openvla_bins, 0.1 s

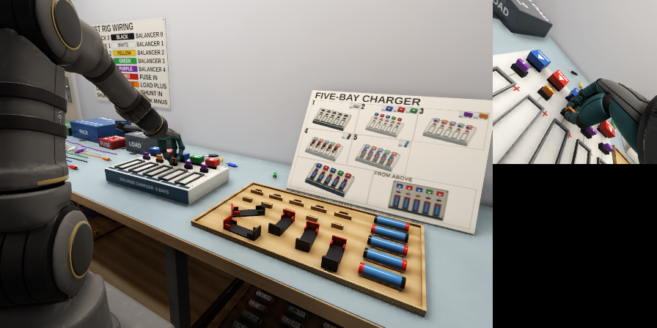R -216 -15 795, 4 89 46, 46 -42 78, 5, tips 12 30 103, 18 47 105, 2 48 104. Base. Camera 1130, 3 -95 -32

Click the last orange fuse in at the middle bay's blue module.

128 123 126 126 128 129 48 128 127 128 128 128 128 128 128 128 128 128 128
